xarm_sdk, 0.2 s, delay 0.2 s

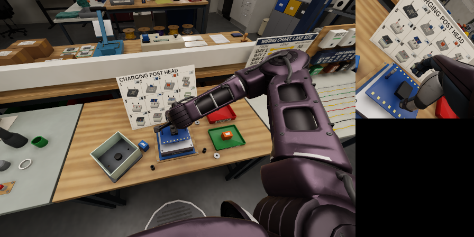R 452 -62 176, 0 0 -100, 100 7 0, 58, tips 13 4 104, 20 75 105, 5 74 105, -9 34 55, -18 33 50. Base. Head -13 52. Camera 124 -19 642, 61 -14 -78, -22 -98 0
arm.set_servo_cartesian([451.8, -62.0, 176.4, 179.9, -0.1, 94.3])
arm.set_gripper_position(607)
arm.move_thumb(12.6, 4.2, 104.5)
arm.move_index(19.9, 74.6, 105.1)
arm.move_middle(5.5, 74.3, 105.3)
arm.move_ring(-8.6, 34.1, 55.0)
arm.move_little(-18.2, 32.5, 50.0)
base.move(0.0, 0.0, 0.0)
head.move(-12.7, 51.5)

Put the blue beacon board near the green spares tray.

arm.set_servo_cartesian([464.0, -74.8, 145.4, 179.9, 0.1, 89.8])
arm.move_thumb(12.7, 3.6, 104.8)
arm.move_index(19.5, 75.0, 105.3)
arm.move_ring(-8.7, 34.3, 54.8)
arm.move_little(-17.9, 32.5, 50.1)
base.move(0.1, -0.1, 0.0)
